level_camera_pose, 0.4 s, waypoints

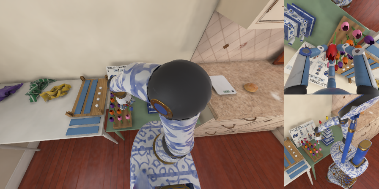R -102 575 322, 7 98 17, -99 9 -8, 29, tips 0 -21 147, 20 12 146, -19 11 146. Base. Camera 866, 0 82 57, 100 0 0
R475644331507598517401509492029t500500500i500500500m500500500 B500500500

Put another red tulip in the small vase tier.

R488622333512597520401513493014t500508497i490492495m509496496
